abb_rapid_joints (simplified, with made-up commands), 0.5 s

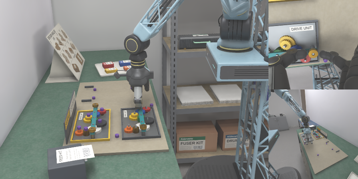R joints -73 48 -55 129 62 39 62, 498 209 49, 0 -6 -100, 0 -100 6, 32, tips 0 -29 158, 30 122 159, 0 26 160, -30 125 157. Torso joints 522. Base. Camera 407 1512 639, 8 -92 -37, -100 -7 -3
MoveAbsJ [-72.9,47.5,-55.1,128.9,62.0,39.4,62.4], v10, fine, tool0;
g_MoveTo 31.9;
Set_thumb [0.0,-28.7,158.0];
Set_index [30.3,122.2,159.3];
Set_middle [0.0,26.5,160.1];
Set_ring [-30.3,124.5,157.2];
Set_torso [521.8];
Set_base [0.0,0.0,0.0];

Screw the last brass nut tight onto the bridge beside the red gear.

MoveAbsJ [-73.0,47.4,-55.3,129.0,61.8,39.4,62.4], v10, fine, tool0;
g_MoveTo 22.0;
Set_thumb [0.0,-23.7,158.0];
Set_index [30.3,125.1,156.5];
Set_middle [0.0,21.5,160.1];
Set_ring [-30.3,124.2,157.2];
Set_base [0.1,0.0,0.0];
